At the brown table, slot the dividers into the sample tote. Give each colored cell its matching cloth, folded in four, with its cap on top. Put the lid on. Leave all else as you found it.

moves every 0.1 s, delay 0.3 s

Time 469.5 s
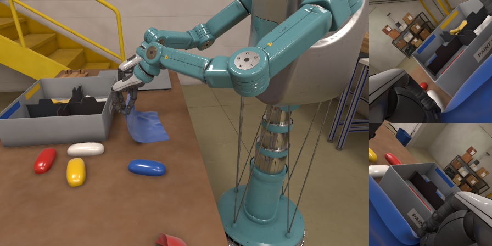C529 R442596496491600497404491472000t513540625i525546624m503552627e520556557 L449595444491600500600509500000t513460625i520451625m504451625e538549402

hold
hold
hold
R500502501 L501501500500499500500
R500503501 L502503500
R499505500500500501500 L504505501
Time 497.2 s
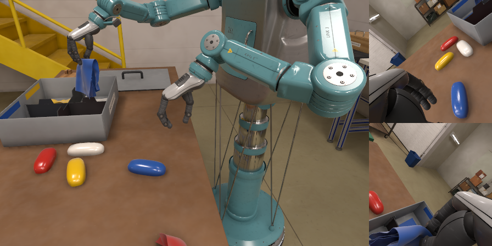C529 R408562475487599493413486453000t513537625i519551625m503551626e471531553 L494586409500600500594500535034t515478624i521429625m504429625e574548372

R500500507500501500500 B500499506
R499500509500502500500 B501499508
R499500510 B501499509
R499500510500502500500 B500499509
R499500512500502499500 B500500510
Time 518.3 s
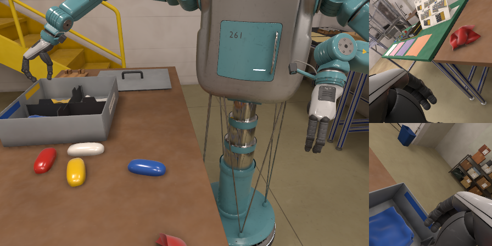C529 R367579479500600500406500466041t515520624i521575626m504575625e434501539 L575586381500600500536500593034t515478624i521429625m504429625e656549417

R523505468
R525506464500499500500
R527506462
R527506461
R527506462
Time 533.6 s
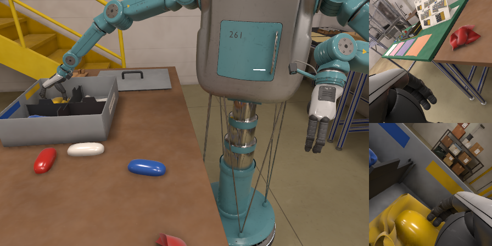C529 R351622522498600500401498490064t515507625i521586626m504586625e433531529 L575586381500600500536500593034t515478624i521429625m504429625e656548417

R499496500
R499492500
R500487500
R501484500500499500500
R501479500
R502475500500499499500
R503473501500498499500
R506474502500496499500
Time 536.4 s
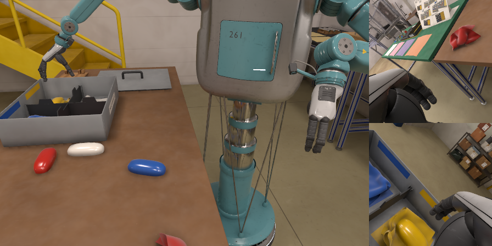C529 R363591519512599502404512477096t515489623i521604625m504605625e436497542 L575586381500600500536500593034t515478624i521429625m504429625e656548417

R510505483502504489500
R510506484502504490500
R509509486502504491500
R507516490501503493500
R505523494501502496500
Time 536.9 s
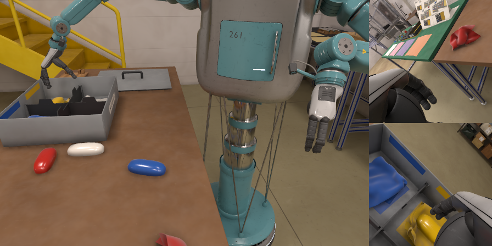C529 R369593510532595504406532486096t515488623i521604625m504606625e433501537 L575586381500600500536500593034t515478624i521429625m504429625e656548417

R504525497
R502524499
R501519500
R501513500
R500507500
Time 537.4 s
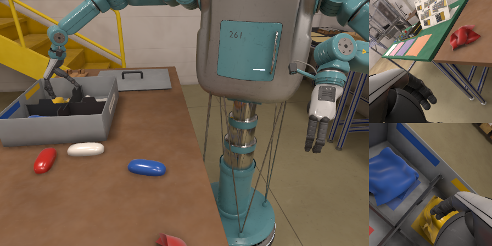C529 R372603506540591504409540490096t515488623i521604625m504606625e431511534 L575586381500600500536500593034t515478624i521429625m504429625e656548417

hold
R500500500
hold
hold
hold
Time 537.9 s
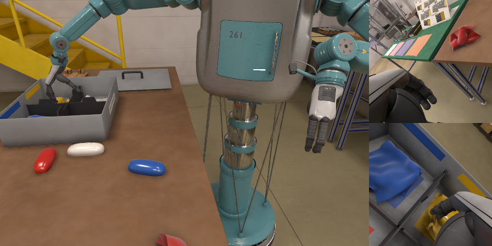C529 R372608506540592505409540490096t515488623i521604625m504606625e431515532 L575586381500600500536500593034t515478624i521429625m504429625e656548417

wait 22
R500501501
R501503501
R501505502500500499500
R501505502
R501505502
R502505502
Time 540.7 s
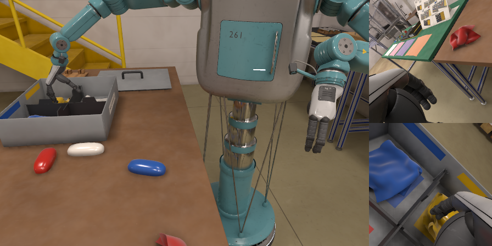C529 R373609507540591505409540490096t515488623i521604625m504606625e431515532 L575586381500600500536500593034t515478624i521429625m504429625e656548417

R502506502
R503505502
R503505501
R503504501
R504505500
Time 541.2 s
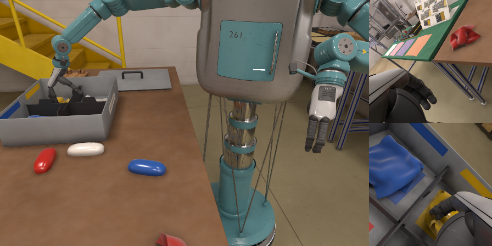C529 R373611508541591505409541490096t515488623i521604625m504606625e431517532 L576586381500600500536500593034t515478624i521429625m504429625e656548417

R504504500
R505503500
R505503500
R505503500
R505503500
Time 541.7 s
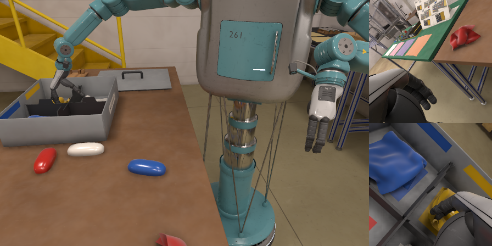C529 R375614508541591505409541490096t515488623i521604625m504606625e431517532 L575586381500600500536500593034t515478624i521429625m504429625e656548417

R505502500
R505501500
R506501499
R506501499
R506501499
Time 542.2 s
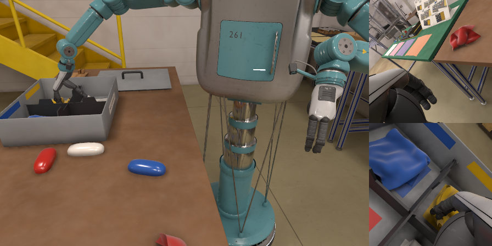C529 R378615508541591505409541490096t515488623i521604625m504606625e431516533 L575586381500600500536500593034t515478624i521429625m504429625e656548417

R505501499
R504501499
hold
R501500500
hold
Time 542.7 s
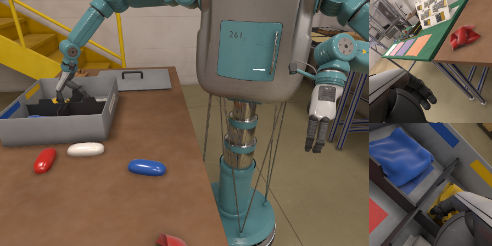C529 R381616507541591505409541490096t515488623i521604625m504606625e431514534 L575586381500600500536500593034t515478624i521429625m504429625e656548417

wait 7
R500496500
R501492500
R500487500499500501500
R500483500499499502500
R500479498499497503500
R499476497499496504500e504480508
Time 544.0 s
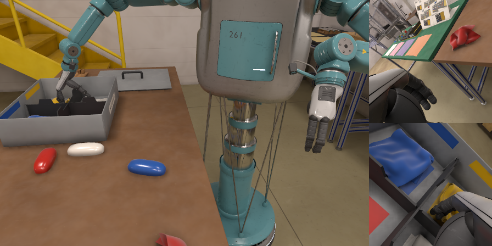C529 R382614507541591505409541490096t515488623i521604625m504606625e432512534 L575586381500600500536500593034t515478624i521429625m504429625e656548417

R498475496499494505500e504480507
R497475495498493506500e504479505
R497476495498493507500e505479505
R497477495498493507500
R497480496499494506500
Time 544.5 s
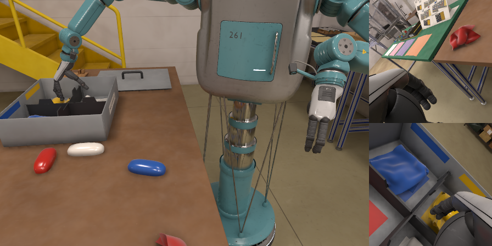C529 R381603506534594505408535484096t515488623i521604625m504606625e433502537 L575586381500600500536500593034t515478624i521429625m504429625e656549417

R498483497499495505500
R499487497499496504500
R499491498
R499496499500499501500
hold
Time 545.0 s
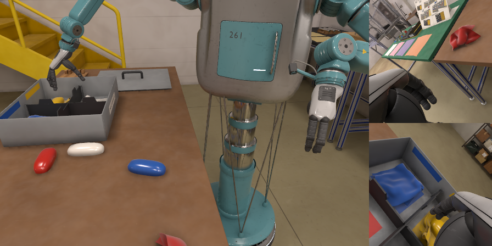C529 R379592504523597506407523473096t515488623i521604625m504606625e436492539 L575586381500600500536500593034t515478624i521429625m504429625e656549417

R500500500
hold
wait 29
R501500498499498500500t500511502i500495501m500494500
R503499495499497500500t500517502i500489501m500489500
R505499492499495501500t500516501i500490500m500488500
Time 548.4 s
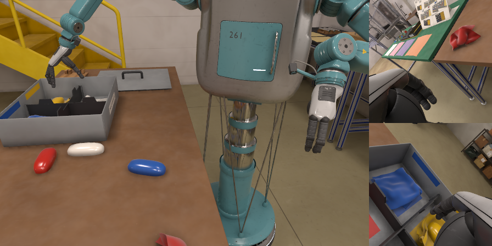C529 R379590504520598506407521470096t515488623i521604625m504606625e436490539 L575586381500600500536500593034t515478624i521429625m504429625e656549417

R506498490500493501500t500505500i500494499m500488500
R508498488499491501500t500503500i500495499m500495500
R510497485499490501500t500502500i500497500m500495500
R512497483499488502500t500501500i500501500m501500500
R513497480498486502500t500505500i500499500m500498500
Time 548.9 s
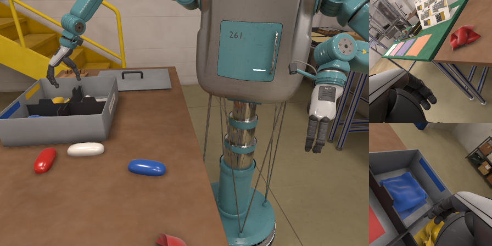C529 R381589500519598507410520462073t515504624i521592626m504591625e437490540 L575586381500600500536500593034t515478624i521429625m504429625e656549417

R513497479498485502500t500501500
R513497479498486501500t500503500i500499500
R513497479499486501500t500499500i500499500
R514497479499486502500i500499500
R514496479498485502500
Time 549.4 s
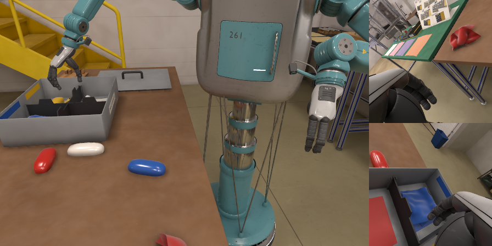C529 R386588490513599508421515441066t515507625i521589626m504588625e437489540 L575586381500600500536500593034t515478624i521429625m504429625e656549417

R514496479498485502500t500499500
R513497479498486501500
R514498479498486501500
R514497478498485501500
R514498476499485502500
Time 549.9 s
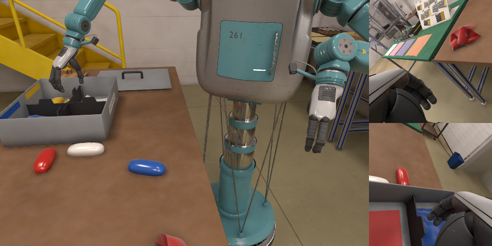C529 R393586479507599509438511422066t515507625i521588626m504588625e437490541 L575586381500600500536500593034t515478624i521429625m504429625e656549417

R515500472499486501500
R516503468499486500500
R517504465499485500500
R517504464499485500500
R517504463498486500500
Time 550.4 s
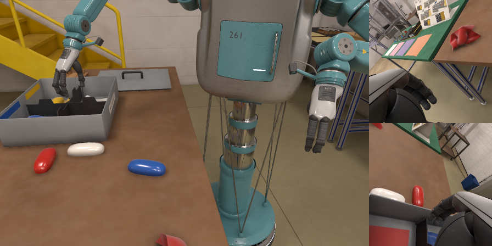C529 R400585466503600508460508409067t515506625i521588626m504588625e435495540 L576586381500600500536500593034t515478624i521429625m504429625e656549417

R517504463498486500500
R517505463499485501500
R516505464499485501500
R516506465499486500500
R515509468499488500500
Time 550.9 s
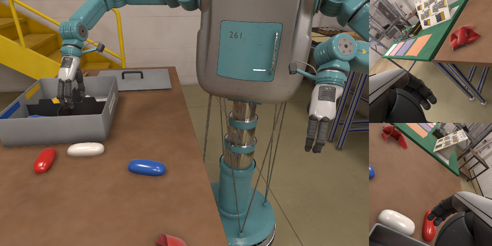C529 R409587447501600506486506401067t515506625i521588626m504588625e431510533 L575586381500600500536500593034t515478624i521429625m504429625e656549417

R511519477499491500500
R506528488499494500500
R502532496
R501532500
R500528501
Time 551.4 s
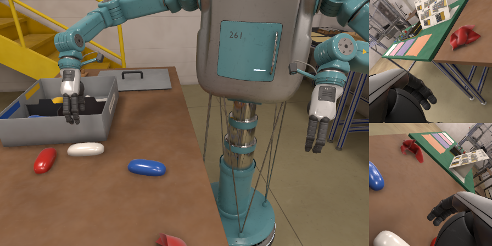C529 R416594432500600505508505400067t515506625i521588626m504588625e430526521 L576586381500600500536500593034t515478624i521429625m504429625e656549417

R500523501
R500517501
R500512500
R499507500
hold
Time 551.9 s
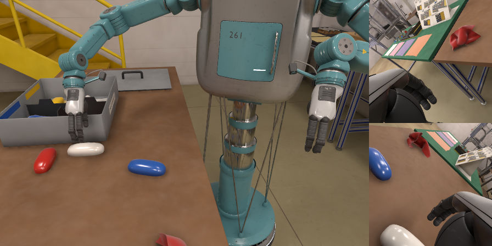C529 R416608431500600505509505401067t515506625i521588626m504588625e432534517 L575586381500600500536500593034t515478624i521429625m504429625e656549417

R500500500
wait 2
R500501500
R500502500
R500504500
R500506500
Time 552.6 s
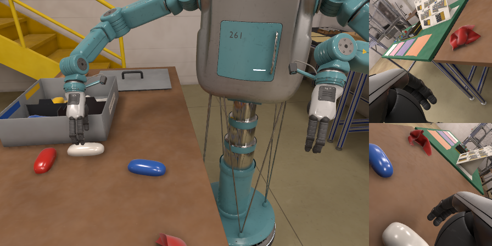C529 R416611431500600504509504400067t515506625i521588626m504588625e433536516 L575586381500600500536500593034t515478624i521429625m504429625e656549417

R500506500
R500506501
R500506501
R500506500
R500506500
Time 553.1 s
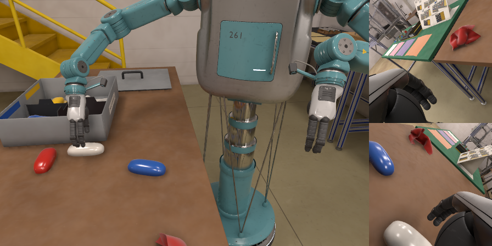C529 R416613431500600504509504400067t515506625i521588626m504588625e433537516 L575586381500600500536500593034t515478624i521429625m504429625e656549417

R500506500
R500506500
R500506500
R500506500
R500506500
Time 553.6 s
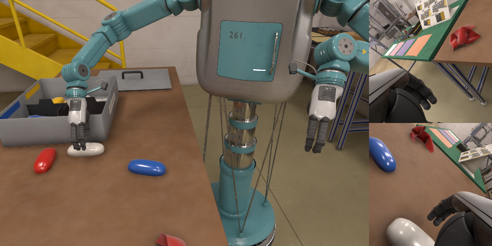C529 R416616432500600504509504400067t515506625i521588626m504588625e434539515 L575586381500600500536500593034t515478624i521429625m504429625e656549417

R500506500
R500506501
R500506501
R500506500
R500506500
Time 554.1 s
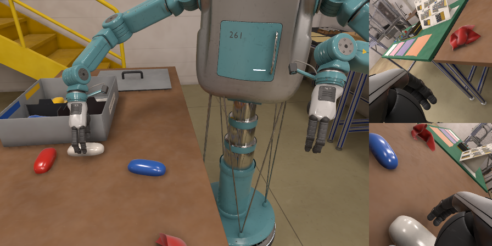C529 R416619432500600504509504400067t515506625i521588626m504588625e434541514 L575586381500600500536500593034t515478624i521429625m504429625e656549417

R499506500500500501500
R499505500
R500505500
hold
R500502500
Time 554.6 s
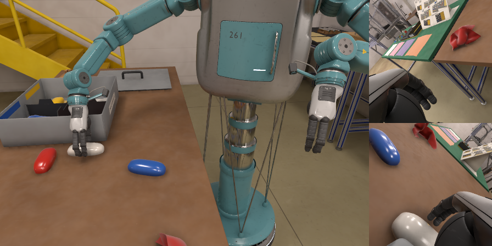C529 R416623432499600504509504400067t515506625i521588626m504588625e435542513 L575586381500600500536500593034t515478624i521429625m504429625e656549417

hold
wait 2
Rt500504500i500496500m500495500
hold
Rt500504500i500496500m500495500
Rt500504500i500496500m500495500
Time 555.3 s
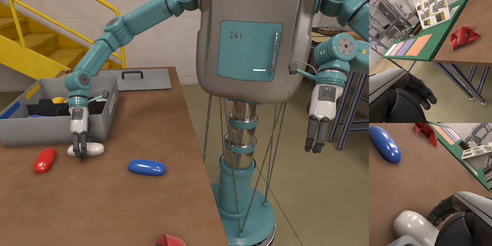C529 R416624432499600504509504400067t515506625i521588626m504588625e436543513 L575586381500600500536500593034t515478624i521429625m504429625e656549417

Rt500504500i500496500m500495500
Rt500504500i500495500m500495500
Rt500504500i500495500m500495500
Rt500504500i500495500m500495500
Rt500504500i500495500m500495500
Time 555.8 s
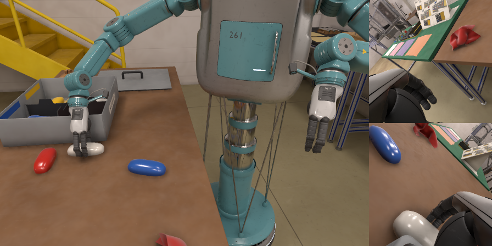C529 R416624432499600504509505400054t515512625i521582626m504580625e436543513 L575586381500600500536500593034t515478624i521429625m504429625e656549417

Rt500499500i500495500m500500499
Rt500502500i500498500m500499500
Rt500509499i500496499m500497499
Rt501516497i500493498m500495499
Rt501518497i500491498m500494499
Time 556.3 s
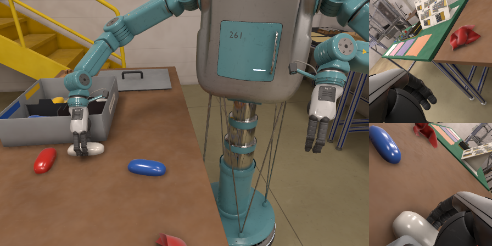C529 R416624432499600504509504400046t515514625i521575626m504575626e436543513 L575586381500600500536500593034t515478624i521429625m504429625e656549417

Ri500489498m500493498
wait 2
R500498500
R501496500
R500492499
R500490498
R500486498
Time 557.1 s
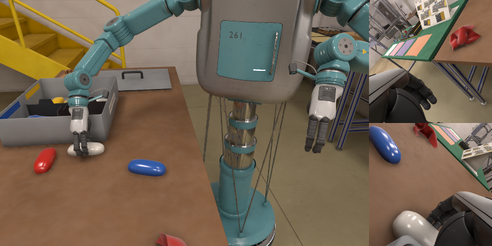C529 R416623432499600504509505400043t515516624i521574625m504575625e436543513 L575586381500600500536500593034t515478624i521429625m504429625e656549417

R500483498
R500479498
R501479498e495486503
R500486499
R500495500
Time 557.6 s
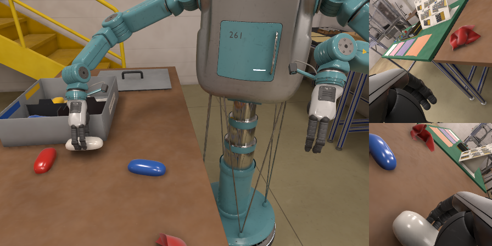C529 R416617431499600504509504400043t515516624i521574625m504575625e434540514 L575586381500600500536500593034t515478624i521429625m504429625e656549417

hold
hold
R500496500
R500491500
R500486499
R500483499
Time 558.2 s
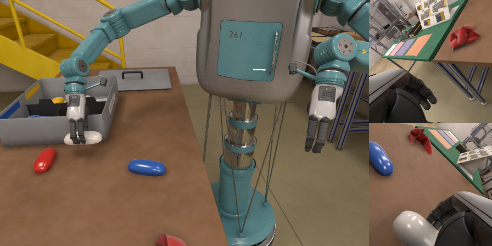C529 R416612431499600505509505400043t515516624i521574625m504575625e433536515 L575586381500600500536500593034t515478624i521429625m504429625e656548417

R500479500
R500475500500500499500
R500470500
R499468503
R496474513
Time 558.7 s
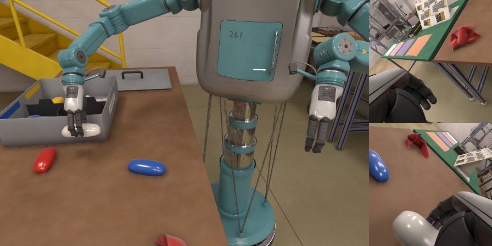C529 R416603431499600504509504400043t515516624i521574625m504575625e432533517 L575586381500600500536500593034t515478624i521429625m504429625e656548417

R494482525500501500500
R492490535
R491495541500501499500
R490498543501501499500
R490498544
